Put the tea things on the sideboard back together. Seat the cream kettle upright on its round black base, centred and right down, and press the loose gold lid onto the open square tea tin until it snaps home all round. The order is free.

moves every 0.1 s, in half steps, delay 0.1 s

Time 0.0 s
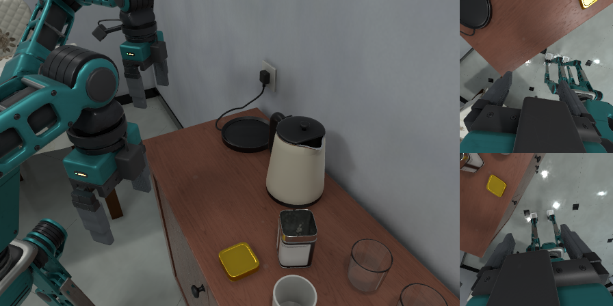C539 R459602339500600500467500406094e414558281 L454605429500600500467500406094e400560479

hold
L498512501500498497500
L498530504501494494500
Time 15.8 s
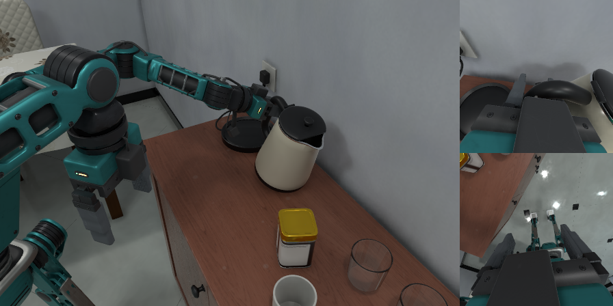C539 R459602339500600500467500406094e414558281 L534637467580545540544502410043e425603479

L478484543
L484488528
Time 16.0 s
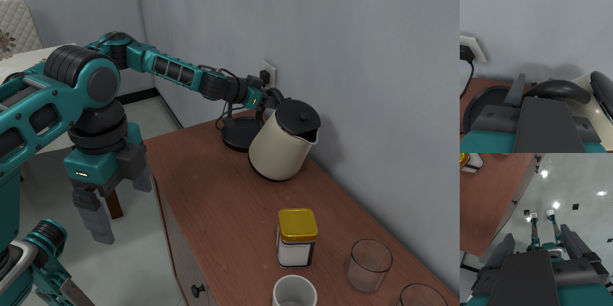C539 R459602339500600500467500406094e414558281 L531635473580545540544501410046e421598482

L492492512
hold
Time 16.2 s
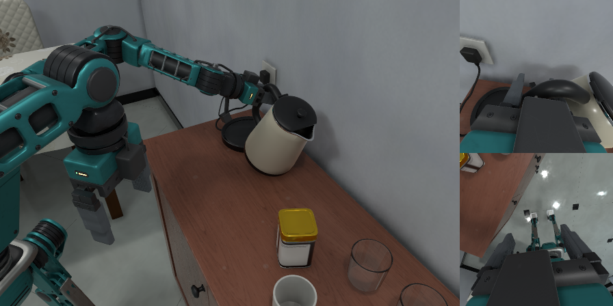C539 R459602339500600500467500406094e414558281 L529634476580545540544501410048e419595483

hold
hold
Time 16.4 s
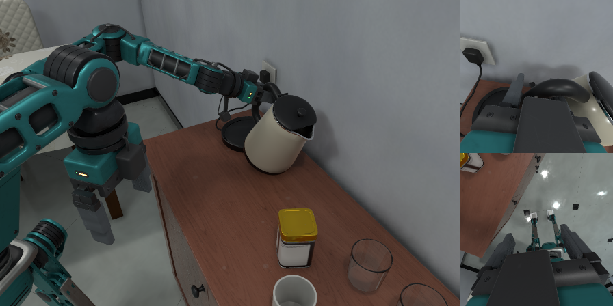C539 R459602339500600500467500406094e414558281 L529634477580545540544501410047e418595483

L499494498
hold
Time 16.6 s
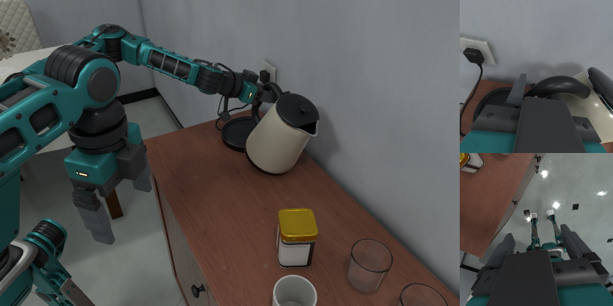C539 R459602339500600500467500406094e414558281 L529634477580545540544502410039e418595483

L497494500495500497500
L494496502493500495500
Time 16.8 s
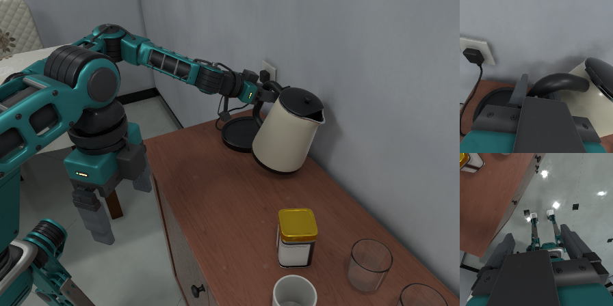C539 R459602339500600500467500406094e414558281 L529634477580545540544502410035e418595483

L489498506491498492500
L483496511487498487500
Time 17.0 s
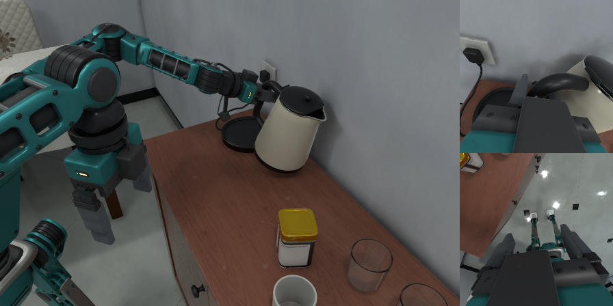C539 R459602339500600500467500406094e414558281 L529634478580545539544500410035e418594483

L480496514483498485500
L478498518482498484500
